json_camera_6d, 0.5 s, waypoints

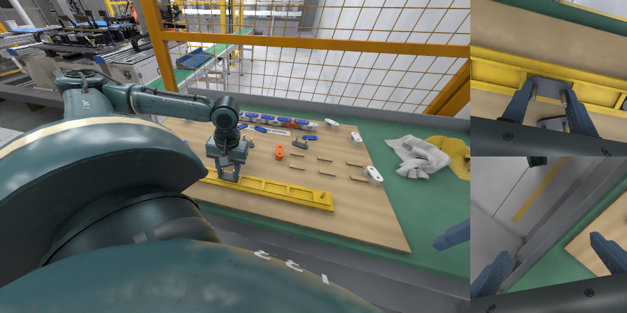R 366 167 230, 0 72 69, -64 -53 55, 110. L -22 50 529, 0 72 69, -96 -18 19, 45. Base. Head 50 44. Camera 457, 0 -72 -69
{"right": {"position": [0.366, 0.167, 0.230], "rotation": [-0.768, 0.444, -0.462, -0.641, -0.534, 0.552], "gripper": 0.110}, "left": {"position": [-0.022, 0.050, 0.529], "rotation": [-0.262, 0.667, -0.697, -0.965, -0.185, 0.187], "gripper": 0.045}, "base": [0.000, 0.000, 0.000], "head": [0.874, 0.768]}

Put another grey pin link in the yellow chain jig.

{"right": {"position": [0.366, 0.167, 0.230], "rotation": [-0.768, 0.444, -0.462, -0.641, -0.533, 0.553], "gripper": 0.110}, "left": {"position": [-0.022, 0.053, 0.532], "rotation": [-0.250, 0.671, -0.698, -0.968, -0.171, 0.183], "gripper": 0.035}, "base": [0.000, 0.000, -0.001], "head": [0.873, 0.768]}
